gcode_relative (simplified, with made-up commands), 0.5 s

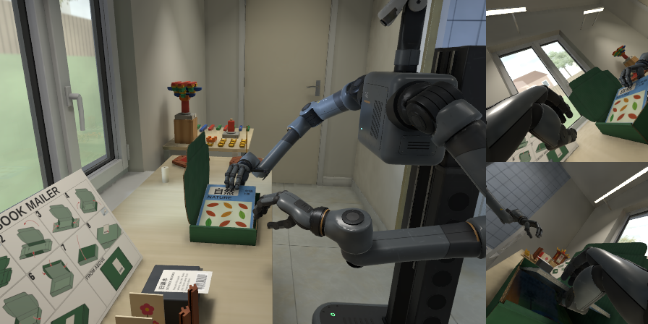R 549 -121 791, 19 75 -63, 17 61 77, 21, tips 17 26 124, 25 64 124, 6 64 124, -14 62 120. L 441 268 868, 65 -40 -64, -54 34 -77, 20, tips 17 -29 123, 25 -65 125, 6 -65 124, -14 -65 121. Base. Camera 467 1025 1242, 5 -96 -29, -100 -6 1

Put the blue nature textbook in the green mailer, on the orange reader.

T1 G91 G1 X-0.2 Y-15.9 Z-15.5 A-12.2 B3.1 C-0.4 S23.0
T1 M100 (ring) 0.1 1.2 0.5
T2 G91 G1 X0.0 Y0.0 Z0.0 A0.0 B0.0 C0.0 S20.5
